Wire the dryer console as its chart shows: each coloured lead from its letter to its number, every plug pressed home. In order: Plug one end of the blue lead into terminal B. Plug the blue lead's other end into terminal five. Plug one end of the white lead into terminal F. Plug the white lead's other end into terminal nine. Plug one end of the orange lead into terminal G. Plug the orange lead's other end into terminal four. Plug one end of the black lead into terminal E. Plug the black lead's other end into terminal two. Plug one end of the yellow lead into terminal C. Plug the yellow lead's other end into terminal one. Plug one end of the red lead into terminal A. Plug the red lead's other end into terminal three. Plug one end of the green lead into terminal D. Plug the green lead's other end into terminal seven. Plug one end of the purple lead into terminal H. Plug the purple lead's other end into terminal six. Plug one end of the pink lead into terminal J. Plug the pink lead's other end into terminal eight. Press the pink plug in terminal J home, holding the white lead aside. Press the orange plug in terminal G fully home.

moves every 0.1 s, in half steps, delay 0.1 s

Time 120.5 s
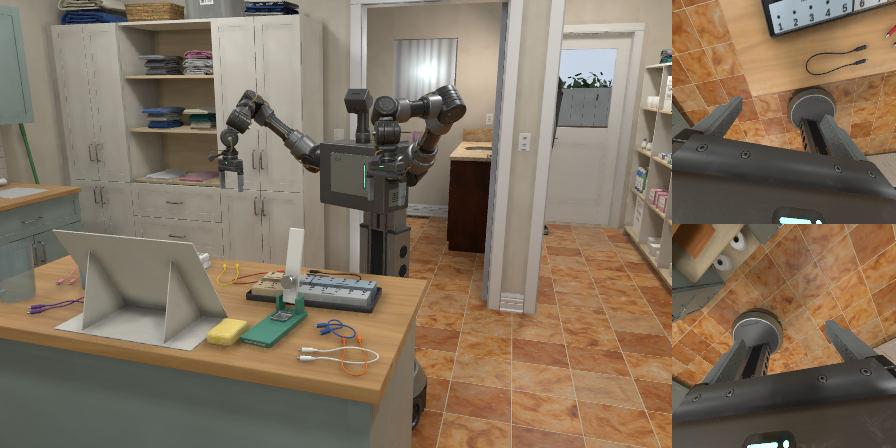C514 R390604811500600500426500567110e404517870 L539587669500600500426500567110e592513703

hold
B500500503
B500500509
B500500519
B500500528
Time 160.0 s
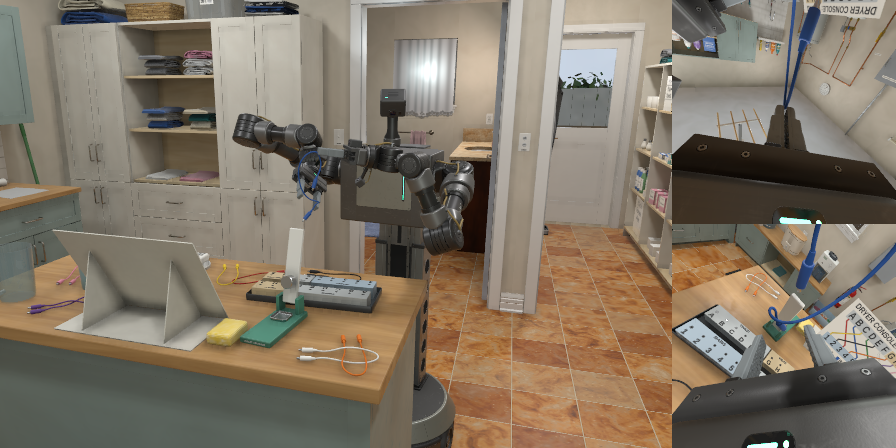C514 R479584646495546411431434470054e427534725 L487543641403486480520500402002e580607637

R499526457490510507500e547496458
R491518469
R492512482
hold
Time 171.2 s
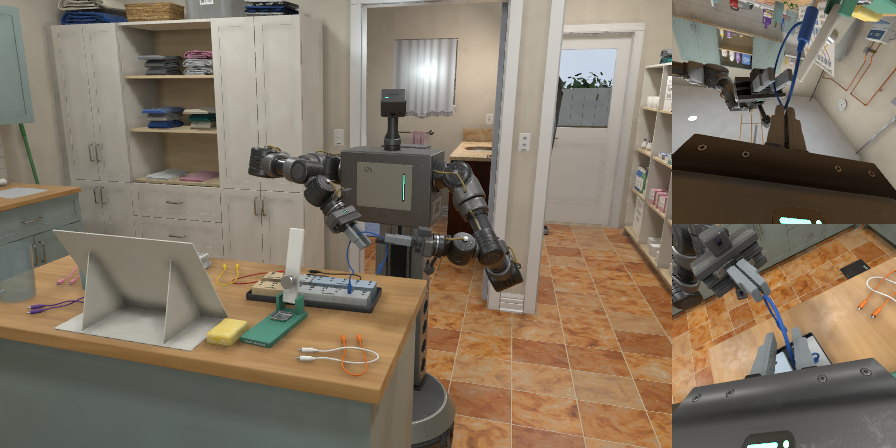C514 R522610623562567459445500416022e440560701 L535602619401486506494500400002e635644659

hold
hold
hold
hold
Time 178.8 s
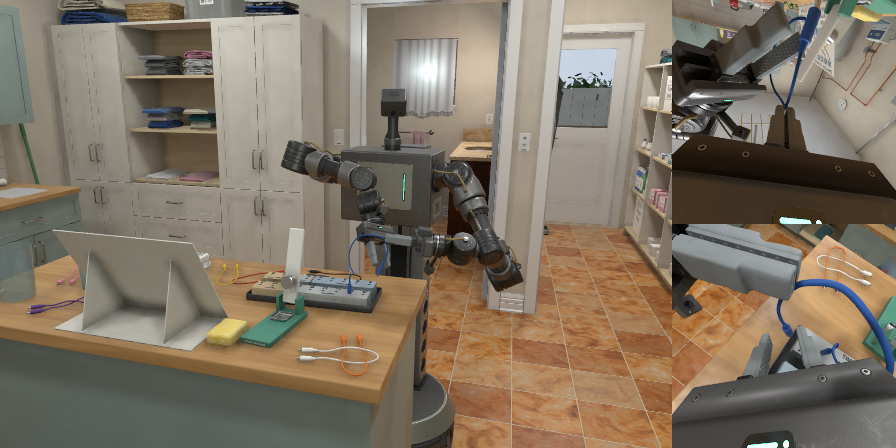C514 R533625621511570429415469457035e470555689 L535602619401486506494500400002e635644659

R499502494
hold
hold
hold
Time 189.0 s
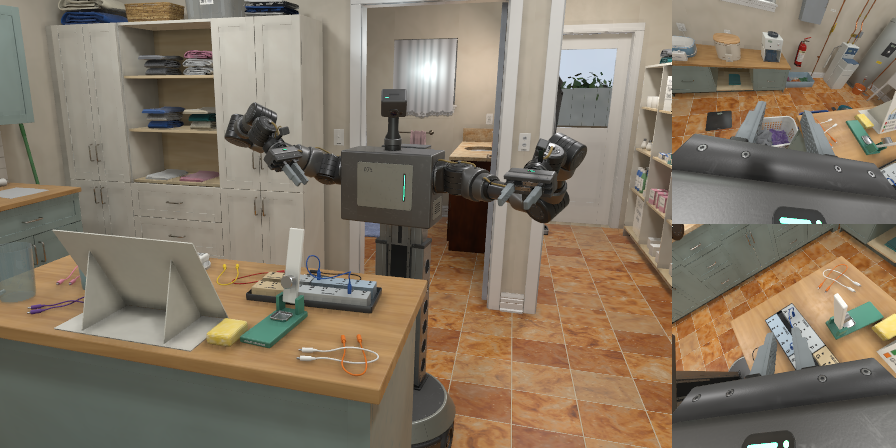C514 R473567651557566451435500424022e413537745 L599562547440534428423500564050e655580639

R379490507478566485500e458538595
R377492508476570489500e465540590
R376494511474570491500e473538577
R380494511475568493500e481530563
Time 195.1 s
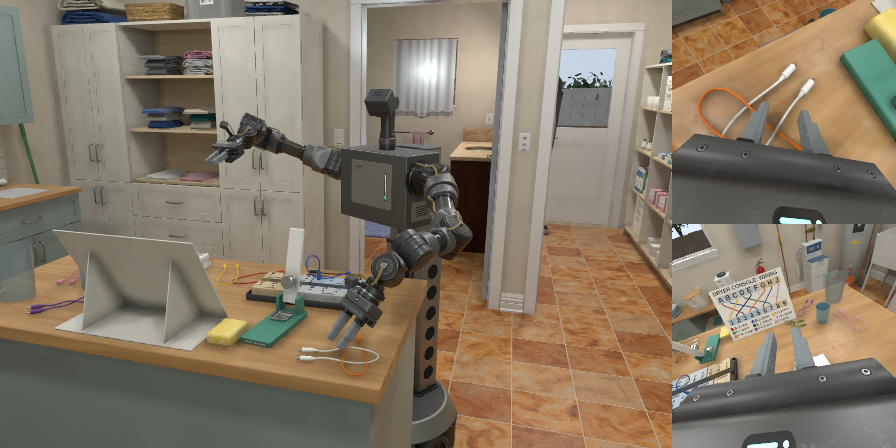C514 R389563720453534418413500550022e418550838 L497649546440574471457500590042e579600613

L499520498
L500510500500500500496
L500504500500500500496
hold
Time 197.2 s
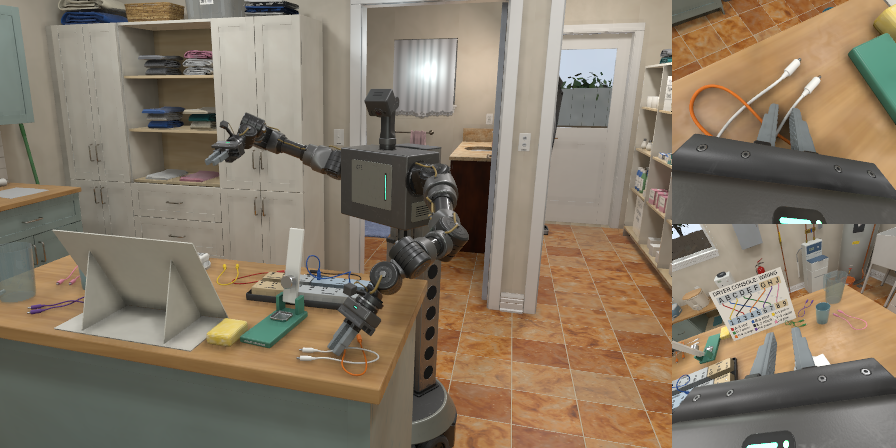C514 R389562720453534418413500550022e418550838 L497652545440574471456500590015e577602614

L500500500500500500496
L500500500500500500496
L500500500500500500497
L500500500500500500497
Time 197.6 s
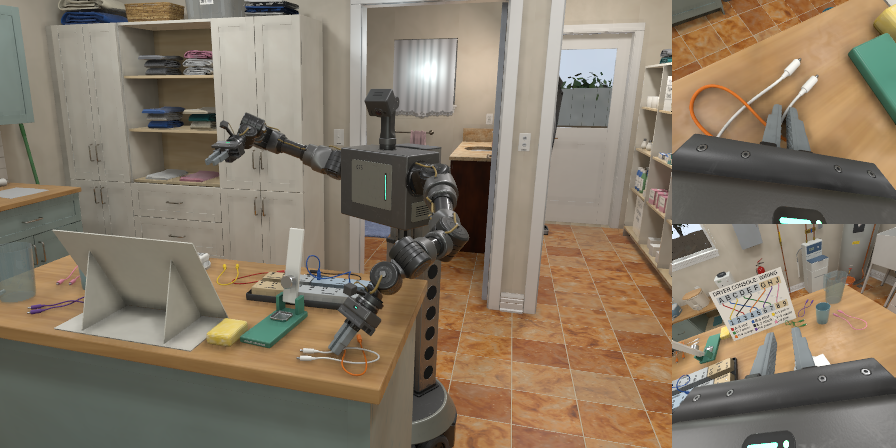C514 R389562720453534418413500550022e418550838 L497652545440574470456500590006e577602614

hold
L500500500500500500497
hold
hold
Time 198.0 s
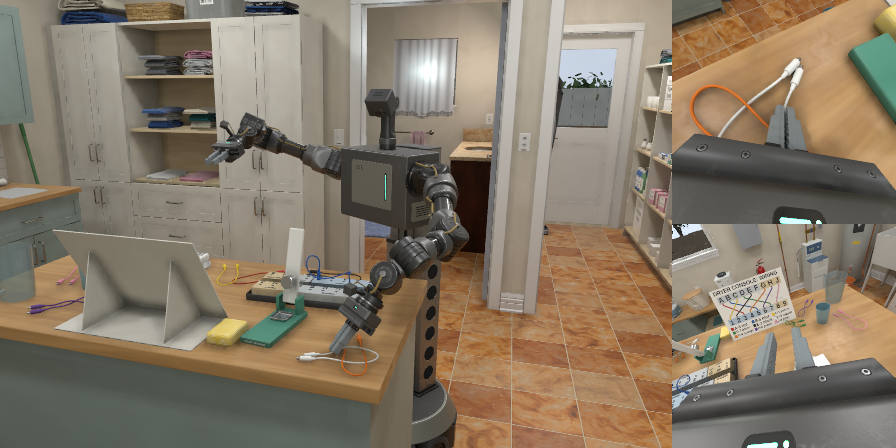C514 R389562720453534418413500550022e418550838 L497652545440574470456500590002e577602614

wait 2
L498494501500500500505
L498484501497502499500
L500462500489510496505
L502438499478518494500
L501418497459532487500
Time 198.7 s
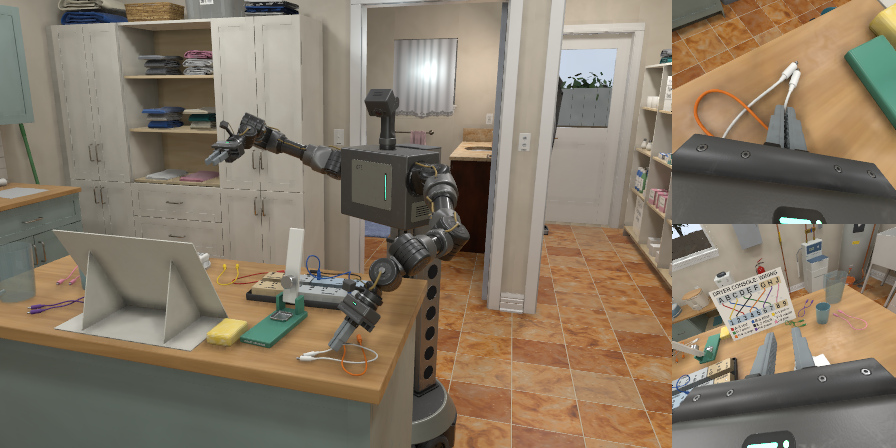C514 R389563720453534418413500550022e418550838 L497649545440574470459503591003e577601613

L498408496443546479500
L493406494432554473500
L482412495427556468500
L468420492423556464500
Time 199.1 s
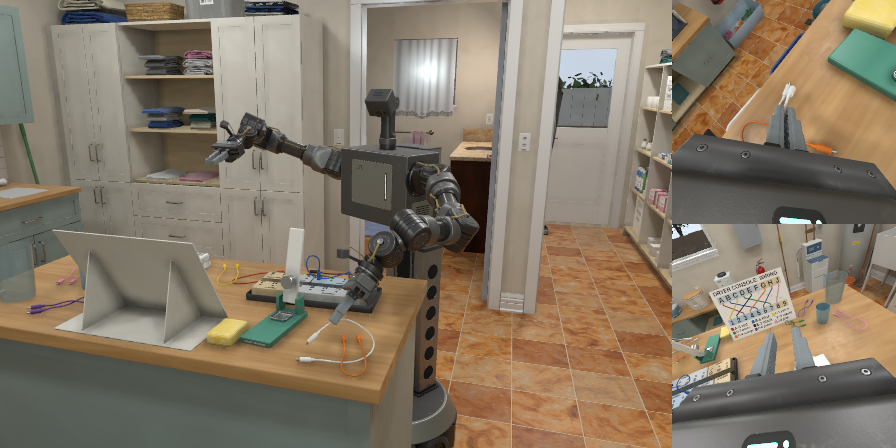C514 R389562720453534418413500550022e418550838 L497631544439569461490542590003e584594611

L457428491423552459500
L447432488424550455500
L442432488424548450500
L441434489425546448500
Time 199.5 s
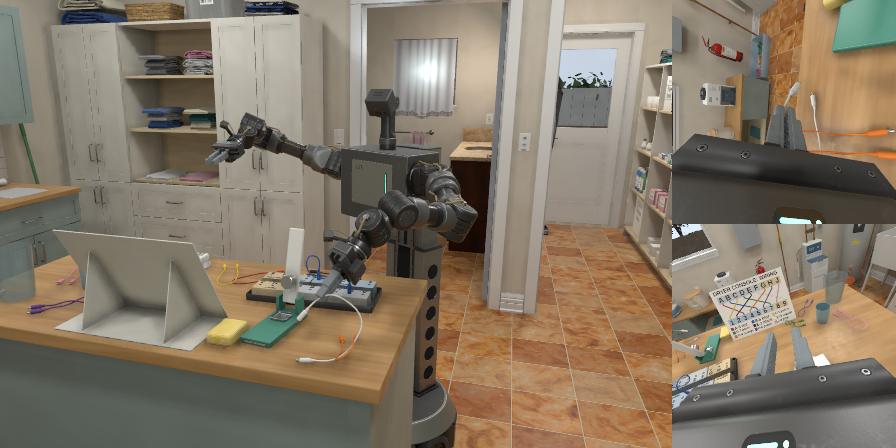C514 R389562720453534418413500550022e418550838 L488615542441562448538578550003e580586611

L443434490425544443500
L445434489428540440500e443442510
L445434489429538437500e441438515
L453444492440532443500
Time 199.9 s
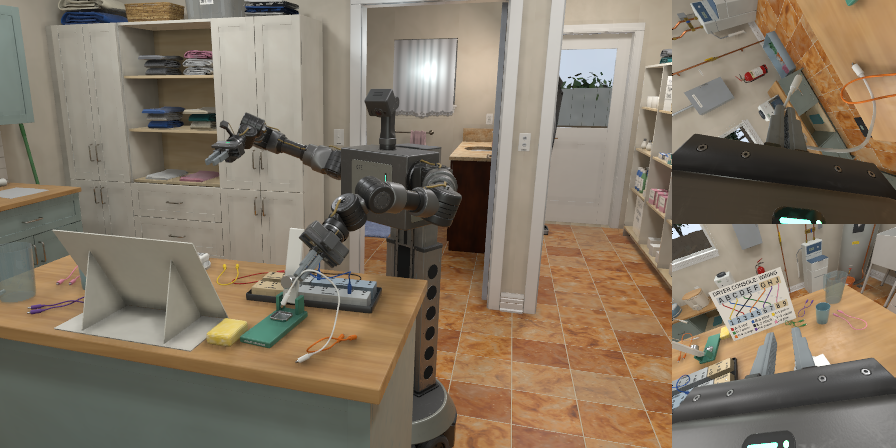C514 R389562720453534418413500550022e418550838 L476601540446554435576564491003e569575612

L463456494453524453500
L476470495469514468500
L489486496484506483500
L497496499
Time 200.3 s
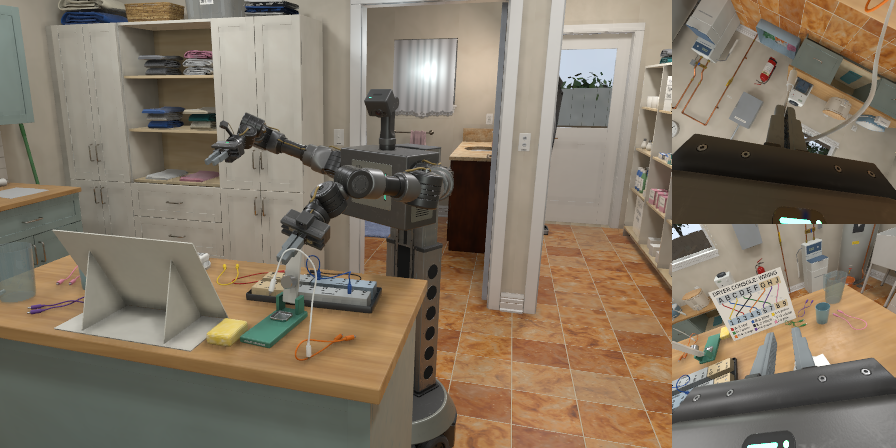C514 R389563721453534418413500550022e418550838 L468592538451548427587526459003e559566615

L500498500
L500500500500502500500
hold
hold
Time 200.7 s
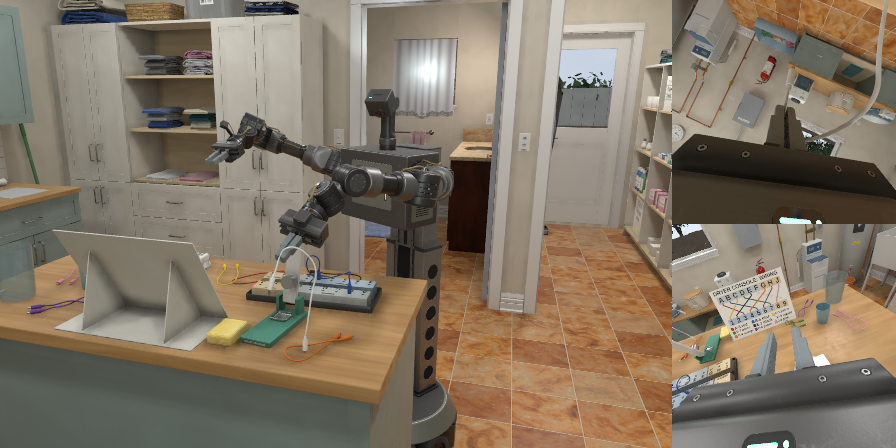C514 R389562720453534418413500550022e418550838 L467591538452547426587523457003e558566615

hold
hold
hold
hold
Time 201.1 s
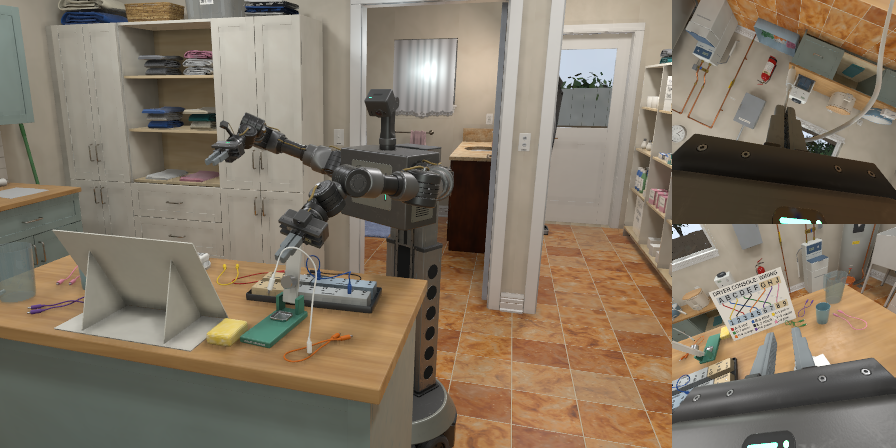C514 R389562720453534418413500550022e418550838 L467591538451547426587523457003e558566615

hold
hold
hold
hold
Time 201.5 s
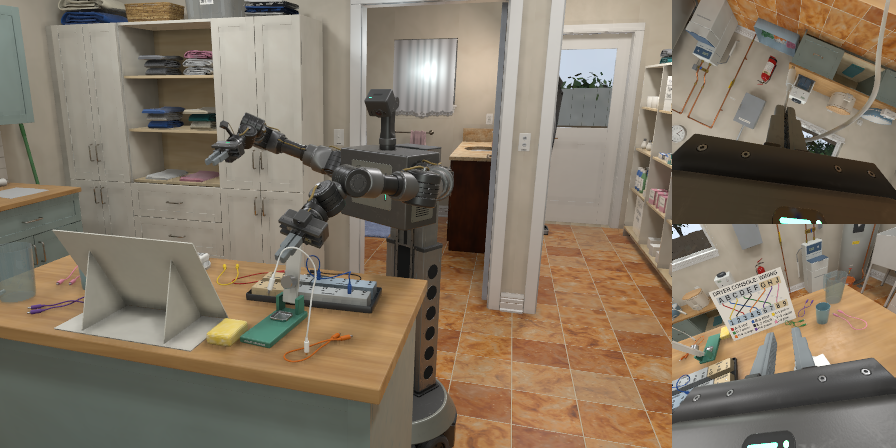C514 R389562720453534418413500550022e418550838 L467591538451547426587523457003e558566615

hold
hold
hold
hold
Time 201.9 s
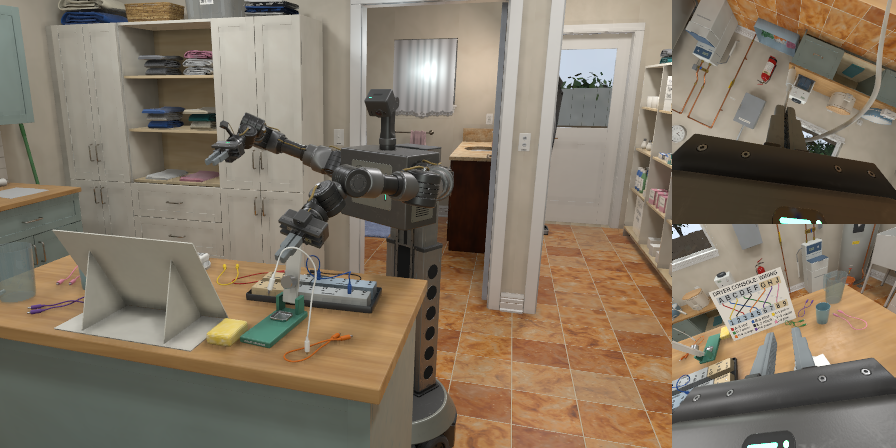C514 R389562720453534418413500550022e418550838 L467591538451547426587523457003e558566615

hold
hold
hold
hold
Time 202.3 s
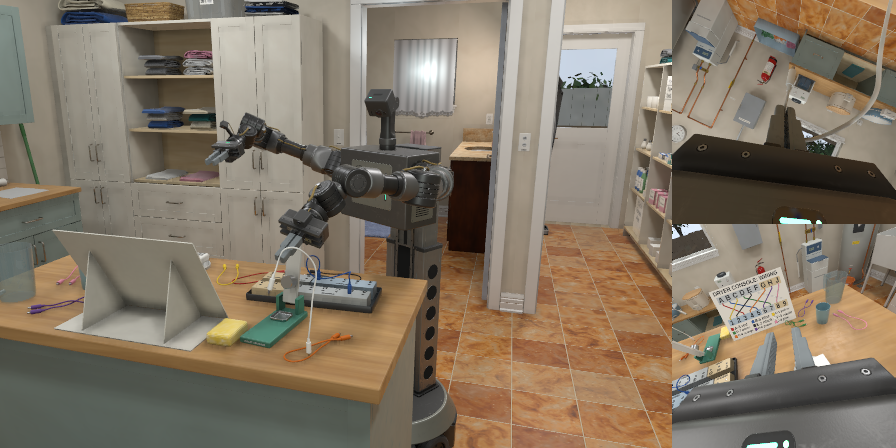C514 R389562720453534418413500550022e418550838 L467591538451547426587523457003e558566615

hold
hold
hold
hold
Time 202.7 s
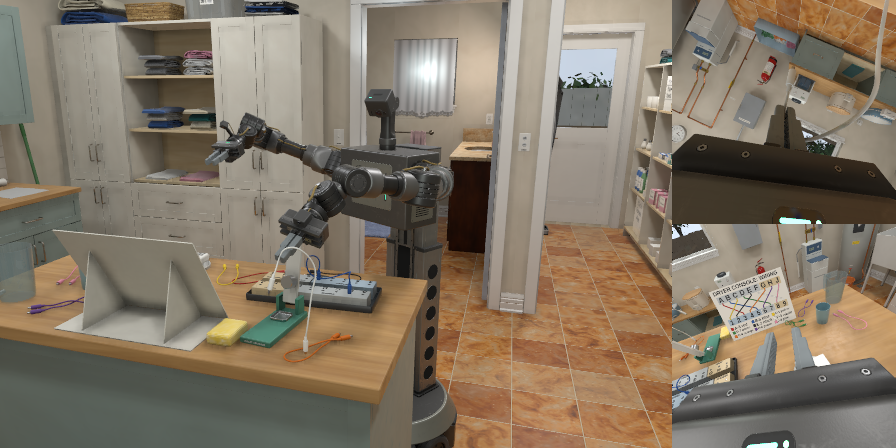C514 R389562720453534418413500550022e418550838 L467591538451547426587523457003e558566615

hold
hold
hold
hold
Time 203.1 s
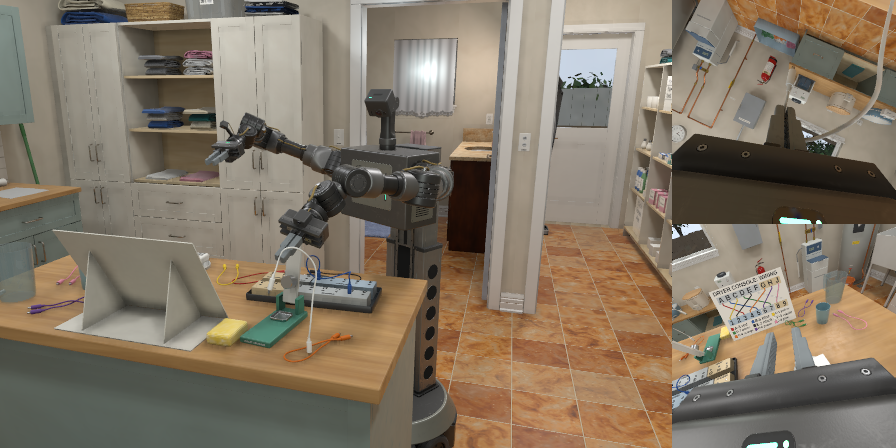C514 R389562720453534418413500550022e418550838 L467591538451547426587523457003e558566615

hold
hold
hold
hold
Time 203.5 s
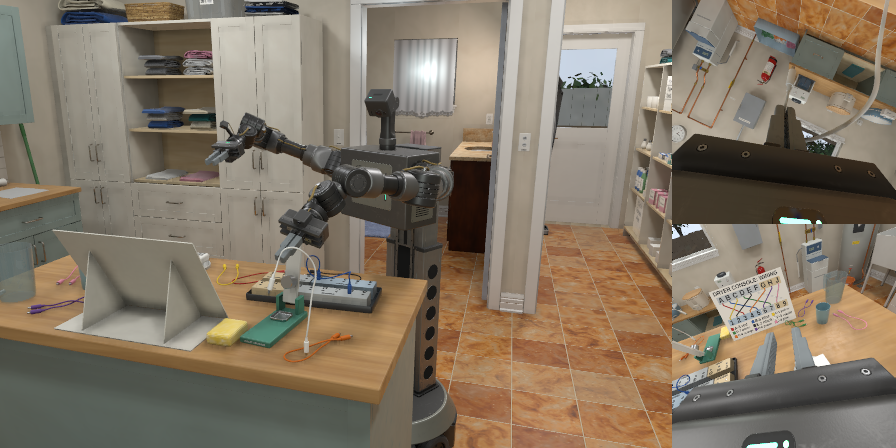C514 R389562720453534418413500550022e418550838 L467591538451547426587523457003e558566615

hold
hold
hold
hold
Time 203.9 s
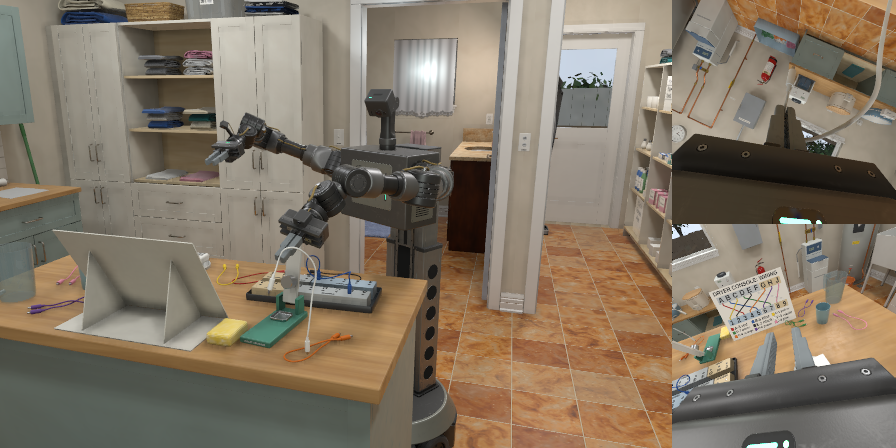C514 R389562720453534418413500550022e418550838 L467591538451547426587523457003e558566615

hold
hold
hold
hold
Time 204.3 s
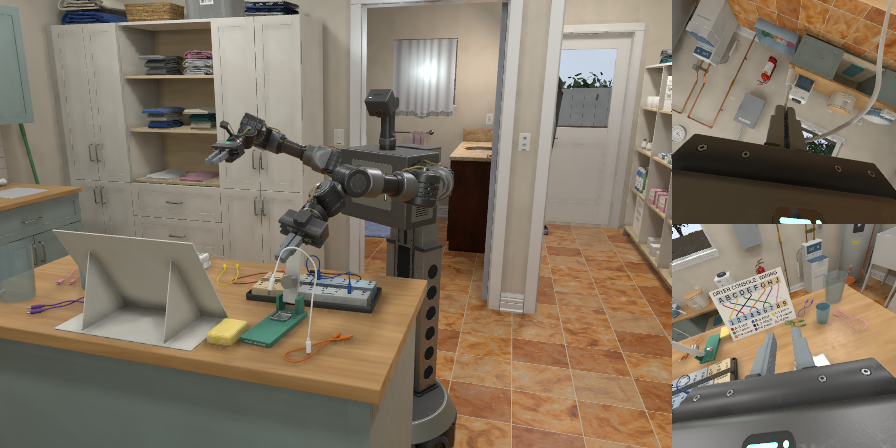C514 R389562720453534418413500550022e418550838 L467591538451547426587523457003e558566615

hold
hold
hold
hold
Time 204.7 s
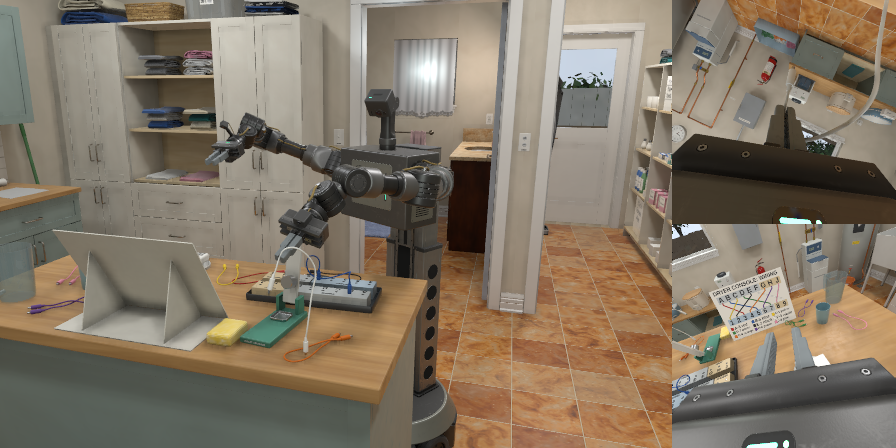C514 R389562720453534418413500550022e418550838 L467591538451547426587523457003e558566615

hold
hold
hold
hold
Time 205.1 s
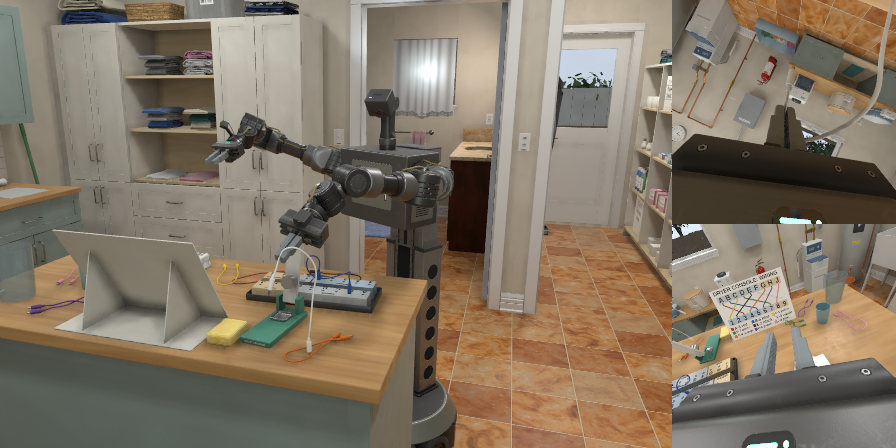C514 R389562720453534418413500550022e418550838 L467591538451547426587523457003e558566615

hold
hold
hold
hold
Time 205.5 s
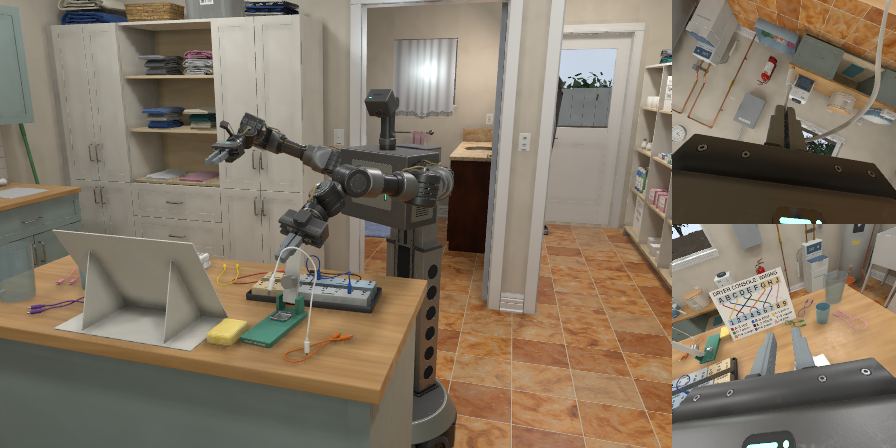C514 R389562720453534418413500550022e418550838 L467591538451547426587523457003e558566615

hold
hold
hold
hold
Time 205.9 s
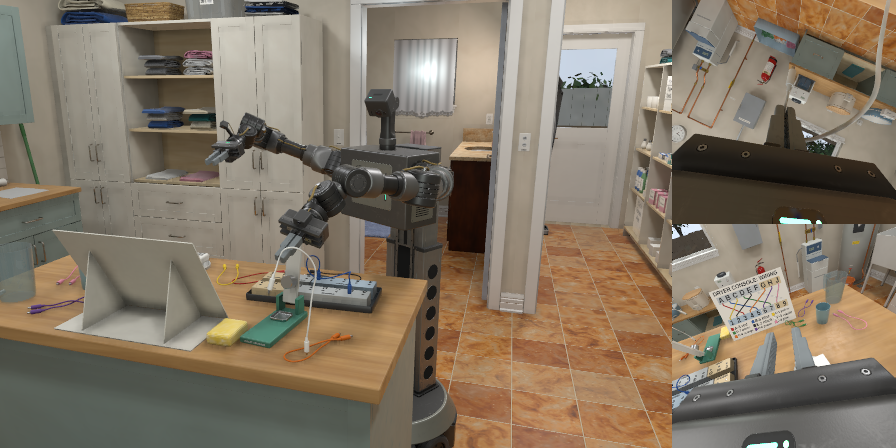C514 R389562720453534418413500550022e418550838 L467591538451547426587523457003e558566615

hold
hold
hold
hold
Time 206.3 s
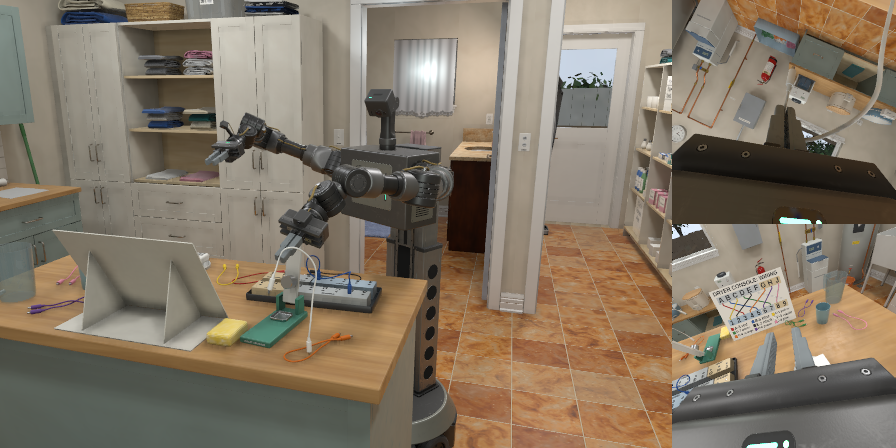C514 R389562720453534418413500550022e418550838 L467591538451547426587523457003e558566615

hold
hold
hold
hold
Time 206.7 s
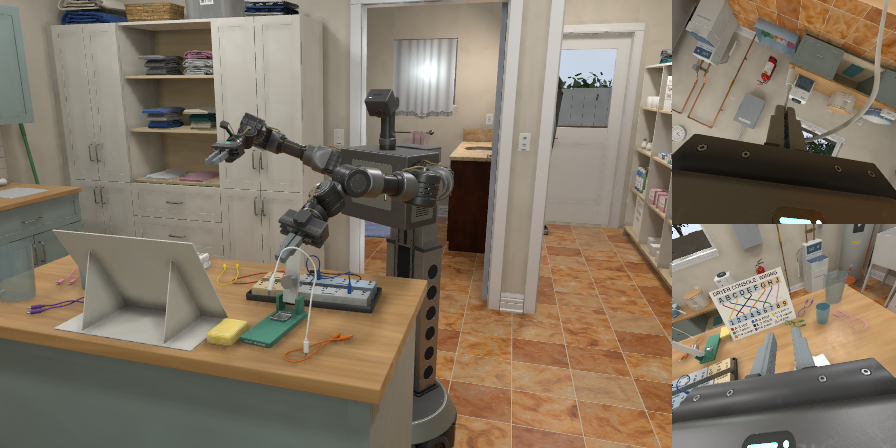C514 R389562720453534418413500550022e418550838 L467591538451547426587523457003e558566615

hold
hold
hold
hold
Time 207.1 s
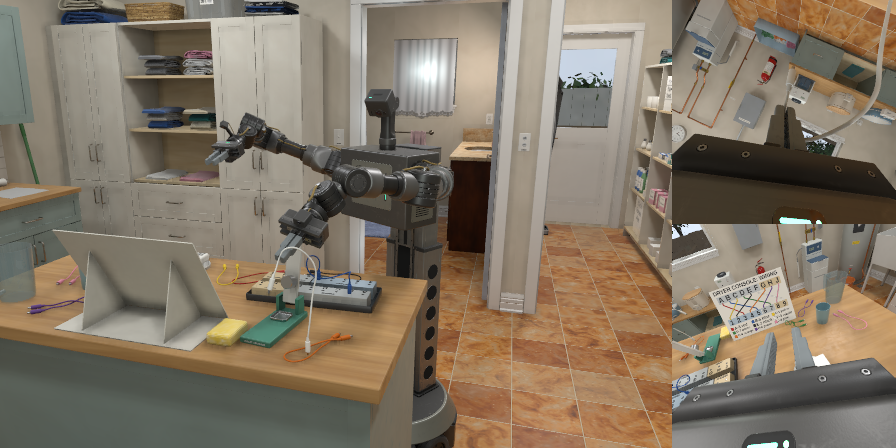C514 R389562720453534418413500550022e418550838 L467591538451547426587523457003e558566615

R505500498502496499500 L501496502
R516500493504492498500 L501492502
R540500481509478496500 L500488500
R564502468515464494500 L500484500
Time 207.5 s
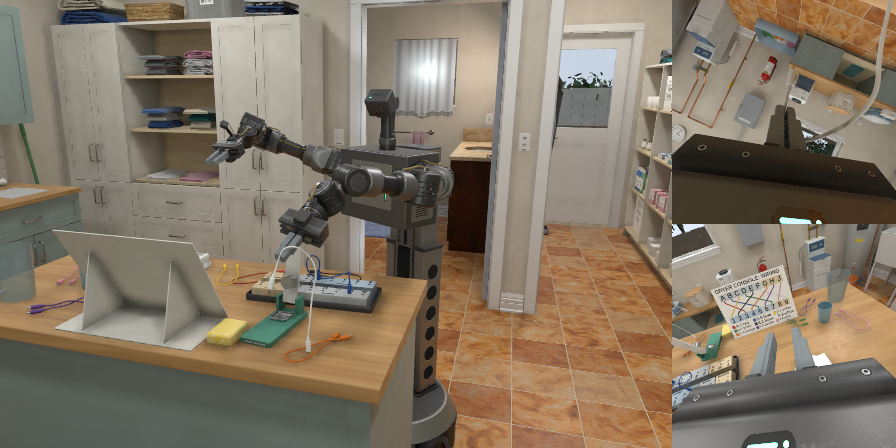C514 R391563720456536418412500547022e418550838 L467591538451547426587523457003e558565615

R586504458521450493500 L500478500
R604506453527440492500e497464453 L500472500
R611506449529436496500 L500466500
R608504453528438499500 L501462502
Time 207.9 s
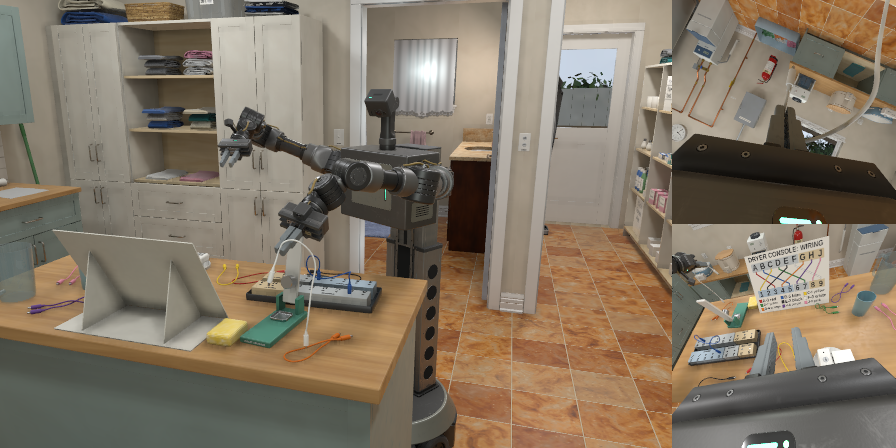C514 R408564712486549414401500516022e418546831 L467586538451547426587523457003e557563616

R594504461527444501500 L501454506500502500500
R576502469520454502500 L497450514500504500500
R550502480514470503500 L492446527498510501500
R526502491507484501500 L489446540498516501500
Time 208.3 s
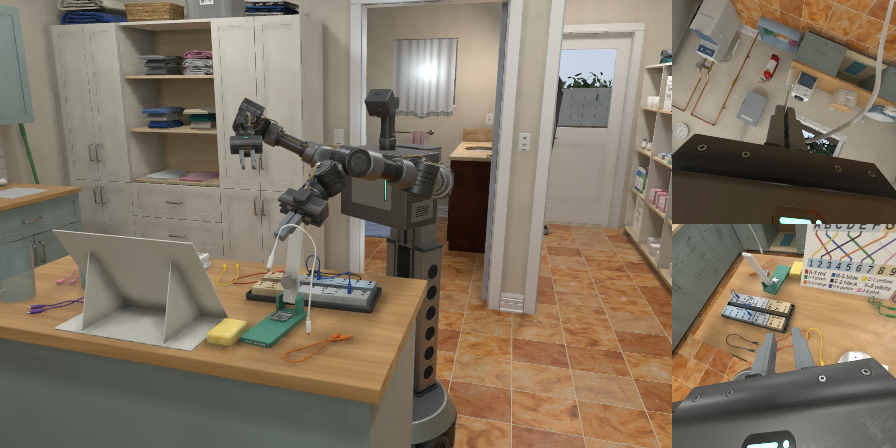C514 R427564703519565426403500476022e418538816 L467577539450547427587523456003e557558617

L486444554498520501500
R503500501 L482442569498526501500
L480444583498532501500
L477446593501536502500
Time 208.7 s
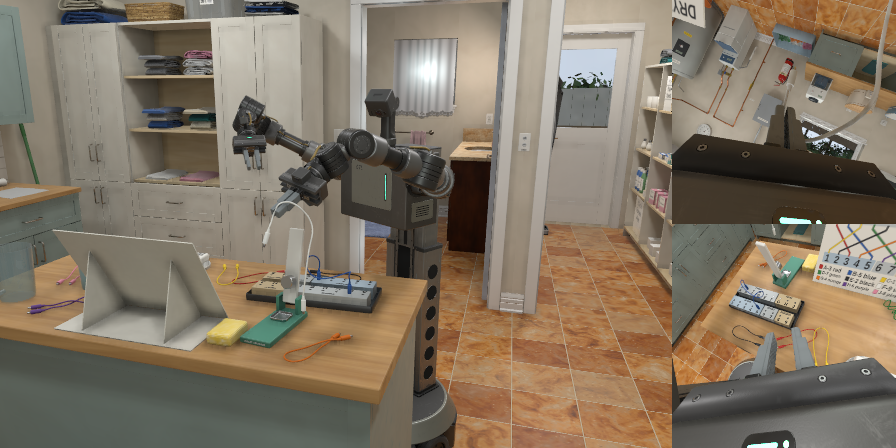C514 R431565702523567430405500469022e418536813 L464566550440545434579523443003e561553617

L473446608499542503500
L470444620499546503500
L469446629499550503500
L469444634499552503500
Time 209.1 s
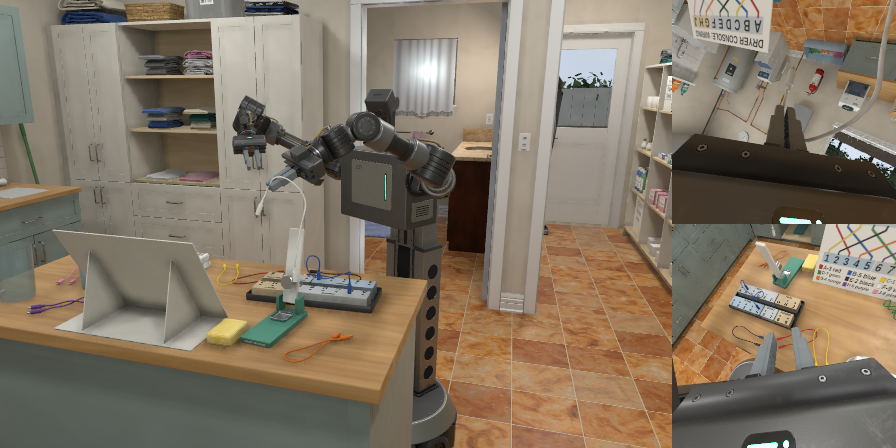C514 R431565702523567430405500469022e418536813 L458555572423544453560523423003e566550616

L470446635499552503500
L470446637500552504500e493476509
L472446636502552504500
L472444636502552504500
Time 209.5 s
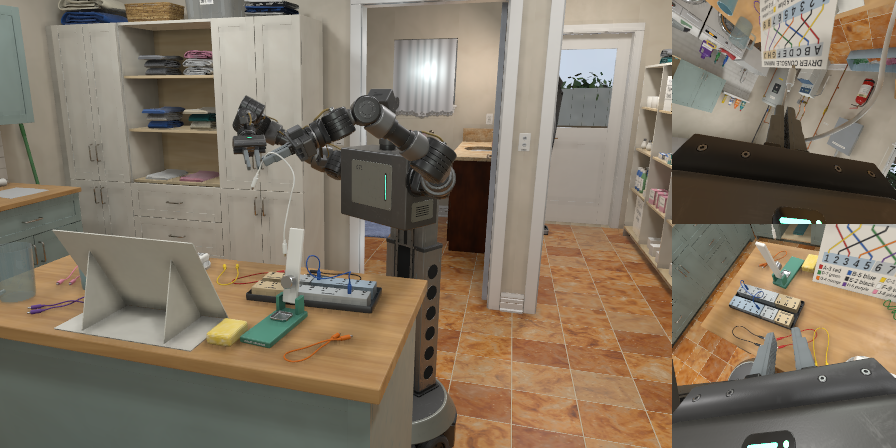C514 R431565702523567429405500469022e418536813 L452543600411541483528523407003e566546618

L472444636502550504500
L473444638502552504500
L477446637502552504500
L478444634502552504500
